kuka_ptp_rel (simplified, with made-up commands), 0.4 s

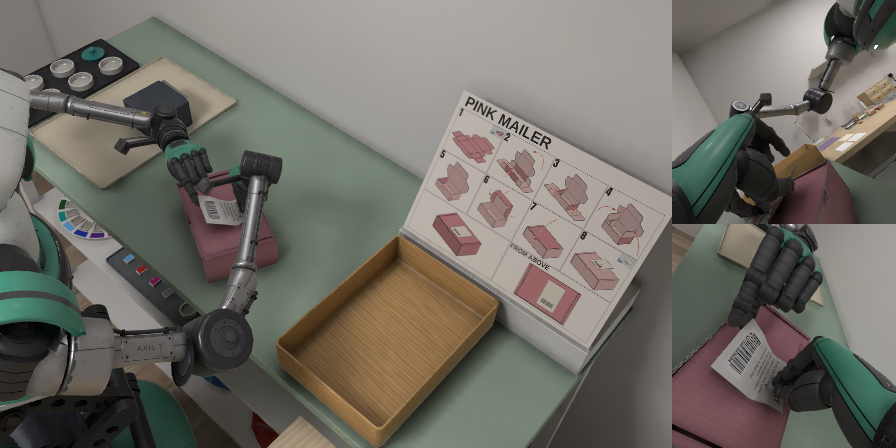R joints 65 7 -60 80 69 -74 -28, 479 131 889, -1 -3 -100, 6 100 -3, 0, tips 16 43 124, 22 49 125, 4 46 124, -12 47 122, -27 48 110. L joints 21 71 -36 104 -14 64 72, 383 158 933, 3 -82 -57, -1 57 -82, 17, tips 6 -21 125, 16 -63 126, 6 -42 72, -10 -40 64, -21 -39 58. Torso joints 240. Base. Camera 221 -832 1947, 29 60 -75, 90 -43 0

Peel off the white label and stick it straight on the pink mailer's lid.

R: PTP_REL {A1 0.05, A2 -0.14, A3 0.07, A4 -0.58, A5 0.19, A6 0.06, A7 -0.41}
R: SET_thumb({thumb_x -0.3, thumb_y -2.3, thumb_z 1.6})
R: SET_index({index_x 0.3, index_y 3.6, index_z 1.3})
R: SET_middle({middle_x 0.0, middle_y 4.2, middle_z 0.9})
R: SET_ring({ring_x 0.0, ring_y 4.1, ring_z 0.0})
R: SET_little({little_x 0.0, little_y 4.1, little_z 0.0})
L: PTP_REL {A1 0.12, A2 25.04, A3 5.88, A4 11.00, A5 6.32, A6 -8.92, A7 6.60}
L: GRIP(39.5)
L: SET_thumb({thumb_x -3.2, thumb_y 16.5, thumb_z 0.7})
L: SET_index({index_x -0.5, index_y -15.2, index_z 0.1})
L: SET_middle({middle_x 0.1, middle_y -1.5, middle_z 2.5})
L: SET_ring({ring_x 0.0, ring_y 0.0, ring_z 2.2})
SET_base({forward 0.0, left 0.3, turn_left 0.06})
